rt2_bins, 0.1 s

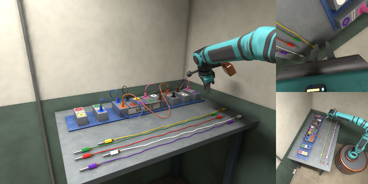R 681 -335 124, 13 -43 -89, 87 -38 31, 24. Base. Camera 8 513 452, 82 -47 -32, -50 -87 0

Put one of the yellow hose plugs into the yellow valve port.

0 118 120 119 114 143 137 199 128 128 128
